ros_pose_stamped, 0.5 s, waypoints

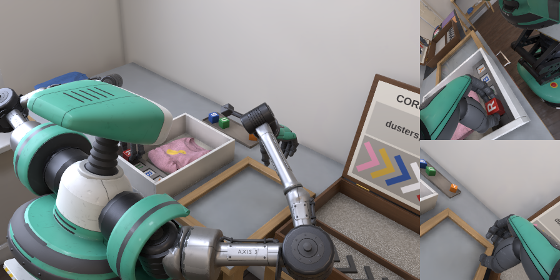R 544 -171 164, 9 1 -100, 99 12 9, 34, tips 15 22 125, 21 71 125, 4 71 125, -13 71 121, -28 74 109. L 352 218 73, 0 12 -99, 0 99 12, 26, tips 15 -24 124, 25 -64 125, 6 -65 126, -10 -43 56, -22 -42 51. Base. Camera -279 -724 873, 60 57 -56, 70 -72 2
right_pose: {position: {x: 0.5441, y: -0.1713, z: 0.1638}, orientation: {x: 0.664, y: 0.747, z: 0.034, w: 0.030}}
right_gripper: {position: 0.0335}
right_thumb: {thumb_x: 0.0153, thumb_y: 0.0225, thumb_z: 0.1245}
right_index: {index_x: 0.0210, index_y: 0.0709, index_z: 0.1254}
right_middle: {middle_x: 0.0039, middle_y: 0.0711, middle_z: 0.1251}
right_ring: {ring_x: -0.0126, ring_y: 0.0713, ring_z: 0.1212}
right_little: {little_x: -0.0276, little_y: 0.0735, little_z: 0.1088}
left_pose: {position: {x: 0.3520, y: 0.2176, z: 0.0725}, orientation: {x: 0.001, y: 0.998, z: 0.062, w: 0.000}}
left_gripper: {position: 0.0255}
left_thumb: {thumb_x: 0.0155, thumb_y: -0.0240, thumb_z: 0.1242}
left_index: {index_x: 0.0245, index_y: -0.0642, index_z: 0.1255}
left_middle: {middle_x: 0.0063, middle_y: -0.0647, middle_z: 0.1257}
left_ring: {ring_x: -0.0102, ring_y: -0.0433, ring_z: 0.0557}
left_little: {little_x: -0.0222, little_y: -0.0423, little_z: 0.0507}
base: {forward: 0.0000, left: 0.0000, turn_left: 0.000}

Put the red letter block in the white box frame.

right_pose: {position: {x: 0.5442, y: -0.1716, z: 0.1639}, orientation: {x: 0.664, y: 0.747, z: 0.034, w: 0.030}}
right_gripper: {position: 0.0334}
right_thumb: {thumb_x: 0.0153, thumb_y: 0.0226, thumb_z: 0.1245}
right_middle: {middle_x: 0.0039, middle_y: 0.0715, middle_z: 0.1260}
right_ring: {ring_x: -0.0122, ring_y: 0.0718, ring_z: 0.1217}
right_little: {little_x: -0.0276, little_y: 0.0736, little_z: 0.1087}
left_pose: {position: {x: 0.3523, y: 0.2180, z: 0.0716}, orientation: {x: 0.001, y: 0.998, z: 0.062, w: 0.000}}
left_gripper: {position: 0.0107}
left_thumb: {thumb_x: 0.0163, thumb_y: -0.0365, thumb_z: 0.1213}
left_index: {index_x: 0.0226, index_y: -0.0582, index_z: 0.1240}
left_middle: {middle_x: 0.0060, middle_y: -0.0599, middle_z: 0.1240}
left_ring: {ring_x: -0.0103, ring_y: -0.0436, ring_z: 0.0556}
left_little: {little_x: -0.0218, little_y: -0.0423, little_z: 0.0507}
